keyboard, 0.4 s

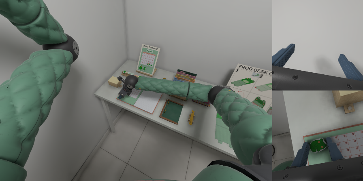R -113 725 611, -40 89 21, 47 0 88, 44. L -455 -251 239, -85 -32 42, 14 62 77, 110. Base. Head -12 47. Camera 748, 0 74 67, 100 0 0

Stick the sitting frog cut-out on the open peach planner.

R> s1 z8
